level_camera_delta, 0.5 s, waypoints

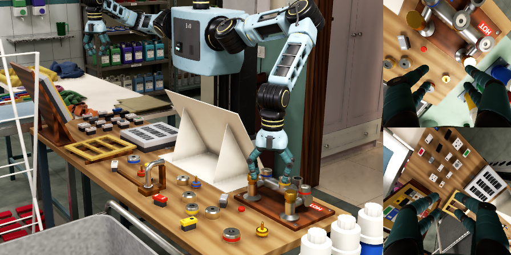R -400 329 2069, 0 100 0, 97 0 -26, 27, tips 19 -22 131, 19 22 131, -19 22 131, -19 -22 131. L 213 539 1250, 0 100 0, 95 0 -30, 65, tips 19 40 131, 19 -41 131, -19 -41 131, -19 41 131. Base. Camera 684, 0 31 95, 100 1 0

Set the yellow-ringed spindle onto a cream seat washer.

R500500499500500500500t500500500i500500500m500500500r500500500 L473572426500378500470t500484500i500515500m500515500r500485500 B500500500
